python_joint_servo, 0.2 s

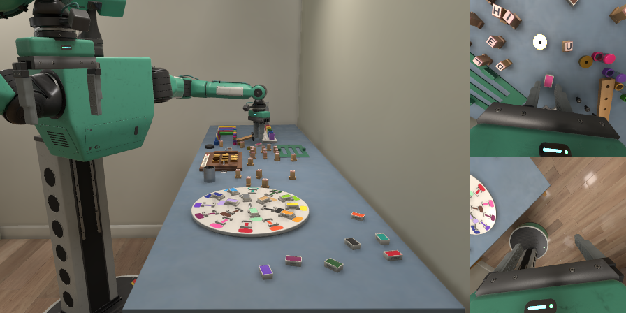R joints 146 66 -124 115 -63 98 -135, 451 -361 310, 0 0 -100, 0 -100 0, 110. L joints 99 120 -102 98 86 -87 -133, 233 754 51, 1 -2 -100, -92 38 -1, 30. Torso joints 574. Base. Camera 1021 -722 387, -51 82 -25, 85 53 -1
right.servo_j([2.556, 1.146, -2.165, 2.016, -1.101, 1.712, -2.356])
right.gripper.move(0.110)
left.servo_j([1.734, 2.089, -1.776, 1.718, 1.498, -1.519, -2.325])
left.gripper.move(0.030)
torso.move(0.574)
base.move(0.000, 0.000, 0.000)

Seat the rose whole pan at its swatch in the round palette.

left.servo_j([1.729, 2.088, -1.808, 1.716, 1.489, -1.479, -2.324])
